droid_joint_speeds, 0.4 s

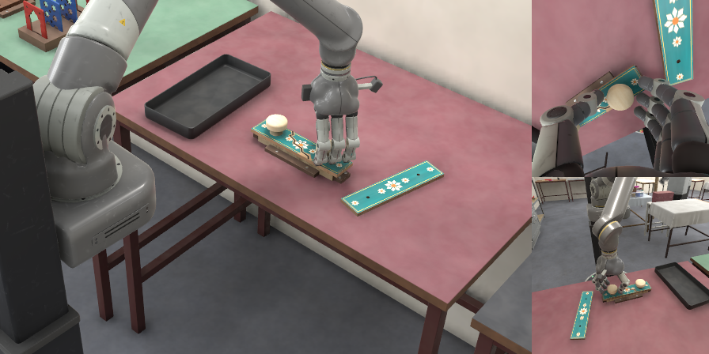R joints -25 57 -43 94 33 58 71, 647 -56 869, 0 0 -100, -57 -82 0, 56, tips 0 -41 176, 30 37 178, 0 38 178, -30 38 178. Torso joints 809. Base. Camera -555 -960 1988, 58 52 -63, 69 -73 3

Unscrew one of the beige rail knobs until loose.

[-0.29, 0.30, -0.50, 0.00, 0.42, 0.37, 1.78, 0.63, 0.000, 0.000, 0.000, 0.000, 0.000, 0.000, 0.000, 0.000, 0.000, 0.000, 0.000, 0.000, 0.002, 0.000, 0.000, 0.000]
